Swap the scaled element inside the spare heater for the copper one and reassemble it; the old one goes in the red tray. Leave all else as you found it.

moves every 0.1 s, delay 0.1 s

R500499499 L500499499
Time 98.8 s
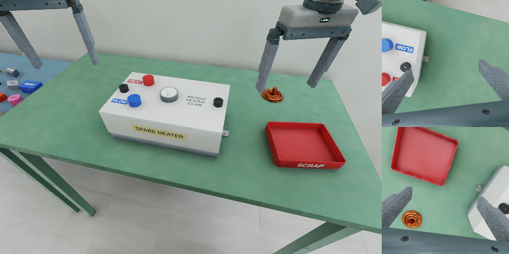C547 R559570352500600500401500486128e633518312 L420561363500600500401500486128e370508296

R499498499500515500500 L501498499500515500500
R498496499500539500500 L502495499500539500500
R494494499500559500500e494486499 L505494500500559500500e503509509
R490492499500569500500e491481500 L509494501500569500500e507508511
R485492500500572500500e487478502 L514496502500572500460e510508514
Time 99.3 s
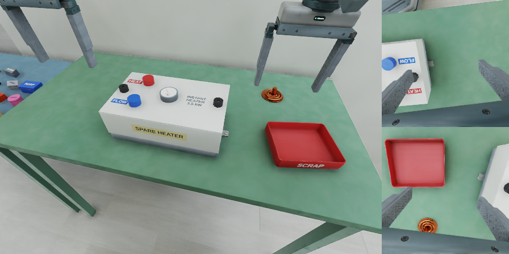C547 R558569352500600500404500529128e633516312 L421560364500600500404500529128e370510297

R481493500500573500500e483478504 L520497503500573500460e513509517
R477495500500572500500e479477506 L525499505500572500460e515510519
R473496500500571500500e476476507 L529502506500571500460e518511521
R470497500501571500460e473474508 L531504506500570500487e519512522
R467497500501571500460e470473508 L533507506500571500500e521513522
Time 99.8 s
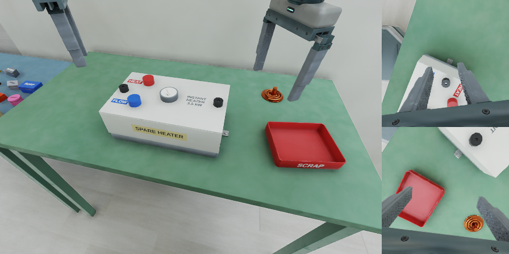C547 R549567352500600500476500597128e626506313 L431560366500600500475500597046e375513303

R466498500501572500460e468472508 L533508506500572500500e522514521
R465499501500572500500e465472507 L532511506500572499500e521515521
R464499501500573500500e463471506 L530513506500573499500e520517520
R464500501500574500500e461470504 L526517505500574499500e516519518
R464501500501575500460e460469502 L520519504501575500500e513521515
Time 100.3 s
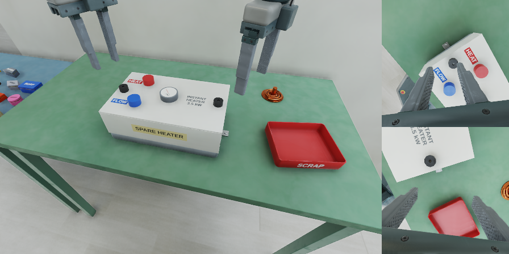C547 R535567353500600499571500570092e613494316 L444564369500600499570501571046e384518312

R465502501501576500460e459469499 L514519501501576500500e507522512
R468503500501576500479e458470497 L508518500500576500500e503522509
R472504500501576500500e459471494 L503514499500576499500e501520506
R477506500501576500500e460472491 L501511499500572499500e500517505
R483508500501577500500e462473489 L500506499500552500500
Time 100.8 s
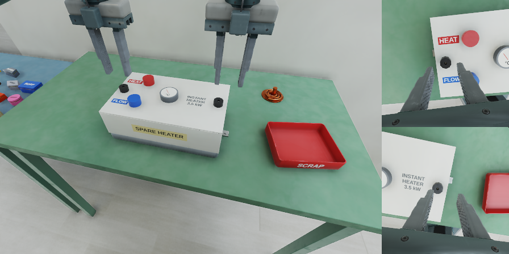C547 R522569353500600499596500470046e596481314 L449572370500600500596500471046e387526317

R489509500501577500500e464474487 L500502499500529500500
R494509499501577500500e465475484 L500500499
R498508499501572500500e467477484
R500505499501552500500e475484488
Re486492494
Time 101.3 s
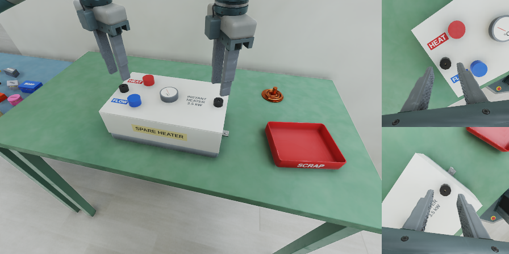C547 R518572354500600500520500402046e581470308 L449573370500600500580500439046e386529317

R500500499500511501500
hold
hold
hold
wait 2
R500499498 L500498498
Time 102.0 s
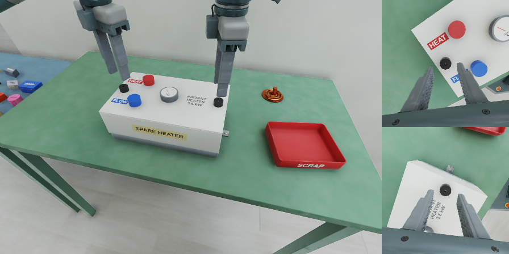C547 R518573354499600500504500400046e578467306 L449573370500600500580500440046e386529317

hold
hold
R501506498e502507509 L501506498e499498499
R501514499e507514516 L501514498e497497498
R502524499e510520523 L501524498e496502498
R501528499e510523525 L501528499
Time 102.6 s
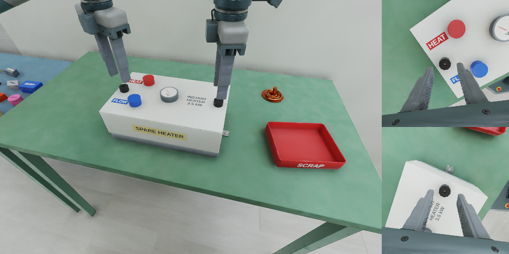C547 R518575353500600500504500400046e579468307 L449576370500600500580500440046e386528317

R501526499e505519521 L501525499
R500519499e501514515 L500519499
R500511499e499508509 L500511499
R500505499500500500460e498505506 L500504498501500500460
R500501499500499500460e498503504 L500501499501500500460
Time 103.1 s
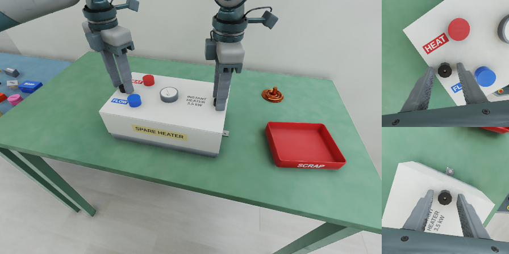C547 R518584353500600500504500400046e582475314 L449584369500600500580500440046e384531316

R501500499500499500466e498502503 L500499499500500500460
Re499502503 L501499498500500500490
R500499498500496500500e503507506 L501499498500496500490
R500500498500476500500e523529521 L501499498500476500490e502493499
R500499498500454500500e533542528 L501499499500453500500
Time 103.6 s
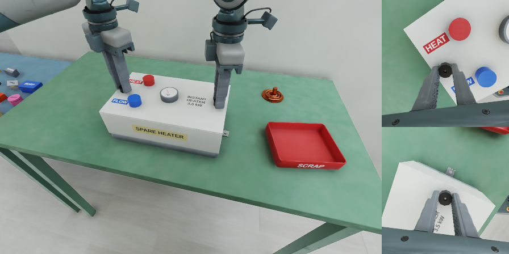C547 R518585353500600500507500400025e582475314 L449585369500600500581500442025e384532316

R501499498500436500500 L501499499500435500500
R501499498500428501500 L501499499500428500500e502489498
R500499498499425501500 L500499499500426500500
R500499498499425500500 L500499499500425500500
R500499498499425500500e512529516 L500499499500425500500e502490498
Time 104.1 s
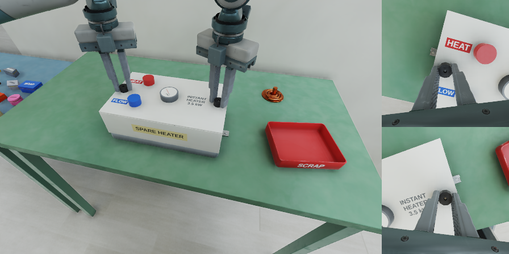C547 R518584353500600501583500444025e593489323 L449584369500600500596500529024e384527315

R500499498499425500500 L500499499500425500500
R500499498499425500500 L499499499500425500500
R500499498499425500500e507525513 L499499498500425500500e502489498
R500499498499425500500 L499499498500425500500
R500499498499425500500 L499499498500425500500e503487497
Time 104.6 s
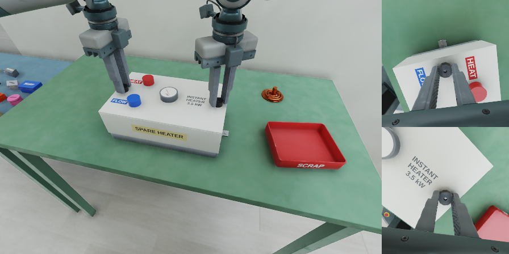C547 R518584353500600500589500546025e598500328 L449584369500600500521500598024e384523314

R500499498500425500500 L499499498500425500500
R500499498500425500500e503522510 L499499497500425500500e504487497
R500499498500425500500 L499499497500425500500
R500499498500425500500e501519509 L499499497500425500500e505486497
R500499498500425500500 L499499496500425500500
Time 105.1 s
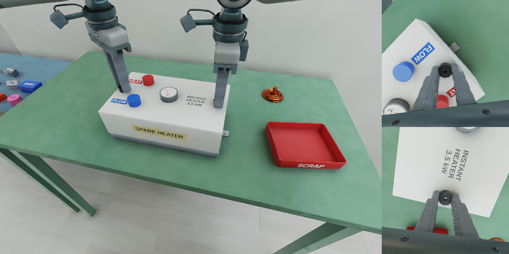C547 R518584353500600500502500600025e601509332 L449584370500600500424500565024e385517312

R499499498500425500500 L499499496500425500500e506485497
R499499498500425500500 L500499496500425500500e507485497
R499499498500427500500 L500499496499427500500e508484497
R500499498500429500500e498512505 L500499496499429500500e509485498
R500499498500429500500e498508504 L501499496499429500500e509485498
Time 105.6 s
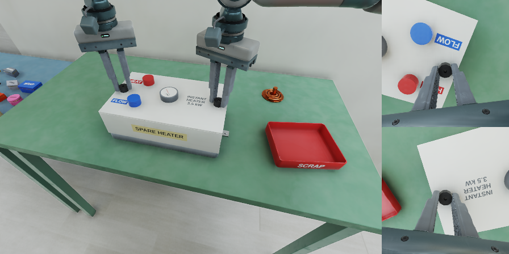C547 R518584353500600500414500551025e601516335 L449584370500600501406500466024e387510310

R500499498500428500500 L501499496499428500500e510485498
R500499498500426500500 L501499496499427500500e511484497
R500499498500425500500 L501499496499426500500e512483497
R500499498500425500500 L501499496500425499500e513482496
R500499498500425500500 L501499497500425499500e514481496
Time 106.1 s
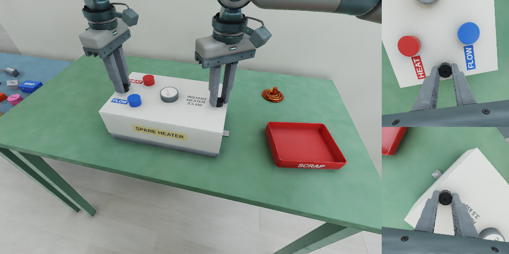C547 R518584353500600500413500451025e602521337 L449584370500600500482500402024e391502308

R500499498500438500500 L501499497500438500500
R500499498500460500500 L501499497500461500500
L501499498500482500500
hold
hold
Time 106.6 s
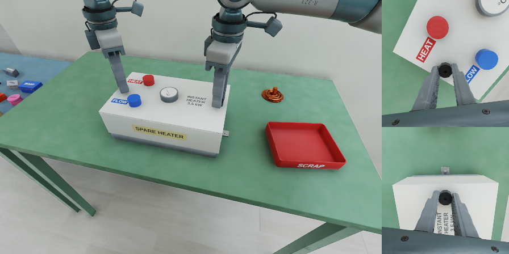C547 R518584353500600501461500408025e601526338 L449584369500600500546500411024e395496306

hold
R500499498499500500514 L501499498500500500514
hold
hold
R500499499
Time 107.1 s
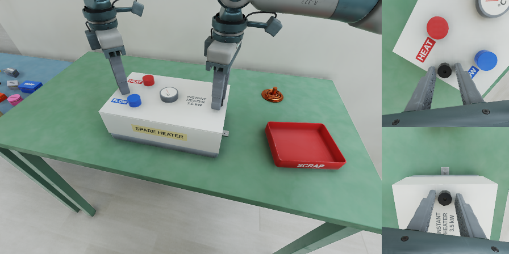C547 R518584353500600500462500408039e601526338 L449584369500600500547500412038e395496306

R500499499500504500500 L500499499500504500500
R500499499501524500500 L500499499500524500500
R500499498501547499500e499491498 L500499499500547500500
R500499498500565499500e499485496 L500499499500564499500
R500499499500572500500 L500499499500572500500e489522508
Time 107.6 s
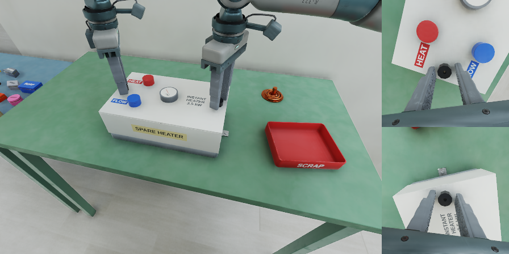C547 R518584353500600500435500424039e601525338 L449584369499600500517500402038e393498307

R500499499500574500500 L500499499500574500500
R500499499500575500500 L500500499500575500500e492521508
R500499499500575500500 L500500499500575500500
R500499499501575500500e499486495 L500500499500575500500
R500499499501575500500e498484494 L500499499500575500500e495519507
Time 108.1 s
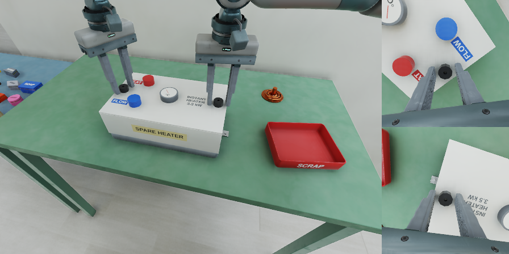C547 R518585353500600500402501519039e601518336 L449584369500600500423500436038e389507309

R500499499500575500500 L500499499500575500500
R500499499500575500500e498482493 L500499499500575500500
R500499499500575501500 L499499499500575500500e497517506
R500499499501575500500 L499499499500574500500
R500498499501575500500 L500499499500574500500
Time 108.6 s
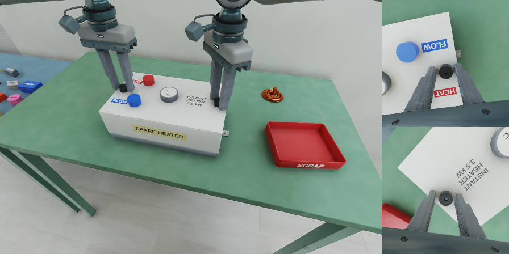C547 R519584353500600499470501595039e601510333 L449584369500600500407500537038e386514312

R500499498500575500500e494482493 L500499499500575500500e499516506
R500499499500575500500 L500500499500575500500
R500499499500575500500 L500499499501575500500e500513505
R500499499501575500500 L500499499501575500500
R500499499501575500500e491477490 L500499499500575500500e500513505
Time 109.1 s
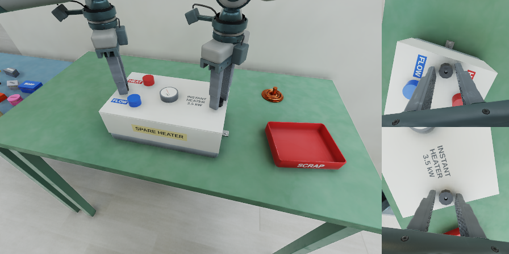C547 R518584353500600499569500572039e599502330 L449584369500600500488500599038e385520313

R500499499501575500500 L500499499500575500500
R500499499500575500500 L500499499500575500500e501513505
R500499499500575500500 L500500499500575500500
R500499499500575500500e484475488 L500499499501575500500e500511503
R500499499500575500500 L500499499500575500500
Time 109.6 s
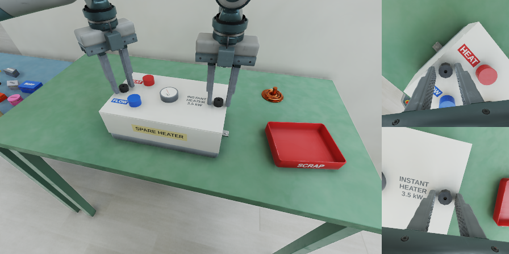C547 R518584353500600500597500474039e595493325 L449584369500600499581500558038e384525315

R500499499500575500500 L500499499500575500500e501509503
R500498499500574500500 L500499499500575500500
R501499499500574499500 L500500499500574500500
R501499499500558499500 L501499499500558500500e500508502
R501499499501535499500 L500499499500535500500
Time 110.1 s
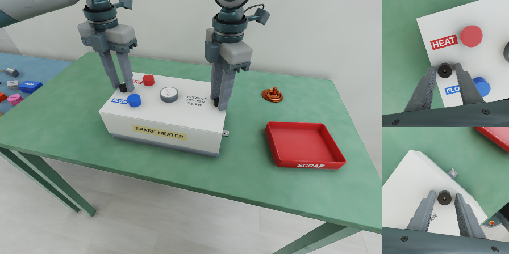C547 R518584353500600500524500403039e588482319 L449584370500600500590500457038e384529316

hold
R500499499
hold
hold
R500499499500500500462 L500499498500500500462
hold
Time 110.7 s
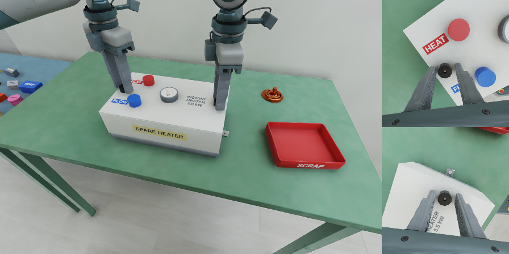C547 R518584353501600500504500400039e585478316 L449584370500600500580500440038e384530316

hold
L501499498
R500499498499493500500 L501499498500493500500e501494499
R500499497499471500500e515521514 L501499498500471500500e502485497
R500499497499449500500 L501499498500449500500
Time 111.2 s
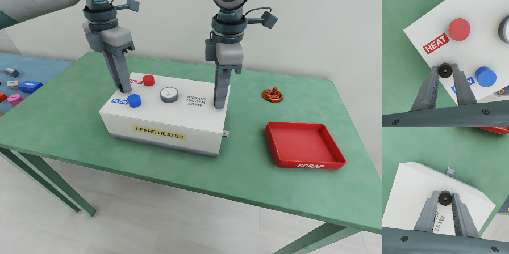C547 R519584353501600501505501400026e585478316 L449584369499600500580500441026e384530316

R500499497499433501500 L501499498500433500500e502484496
R500499497499427501500 L501499498500427500500
R500499497499425500500 L500499498500425500500e503488498
R500499497499425500500 L500499498500426500500
R500499497499426500500 L500499498500427500500e503488498
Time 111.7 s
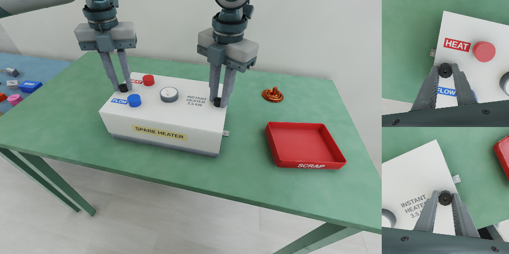C547 R518584353500600501579501438026e594489323 L449584369500600499597500523026e385523314

R500499497499428500500 L500499498500429500500
R500499497499428499500 L500499498500429500500
R501499497499427499500e506525513 L500499498500428500500
R501499497499426499500 L500499498500426500500
R501499497499425499500 L500499498500425500500
